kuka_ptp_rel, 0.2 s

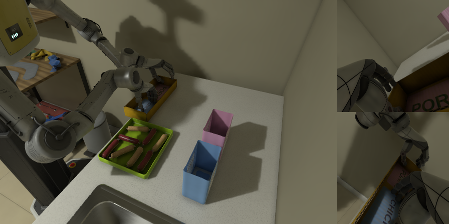R joints 30 26 -60 107 29 -60 11, 521 15 18, 5 -2 -100, 49 87 1, 68, tips 12 10 133, 25 100 135, 6 89 135, -12 91 132. L joints 19 44 -57 96 -40 -37 94, 632 192 45, 54 -9 -84, -82 18 -54, 43, tips 14 -24 134, 25 -86 135, 7 -82 135, -12 -82 131. Torso joints 916. Base. Camera 575 -757 607, 5 77 -64, 100 -8 -1

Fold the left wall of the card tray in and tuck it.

R: PTP_REL {A1 0.10, A2 0.07, A3 0.06, A4 0.21, A5 0.09, A6 -0.18, A7 0.06}
R: GRIP(53.1)
R: SET_thumb({thumb_x 1.0, thumb_y 1.2, thumb_z -0.1})
R: SET_index({index_x 0.1, index_y -1.1, index_z 0.1})
L: PTP_REL {A1 0.12, A2 0.30, A3 -0.16, A4 0.75, A5 0.62, A6 -0.50, A7 -0.46}
L: GRIP(52.6)
L: SET_thumb({thumb_x 0.1, thumb_y 4.0, thumb_z 0.3})
L: SET_index({index_x -0.3, index_y 2.4, index_z 0.1})
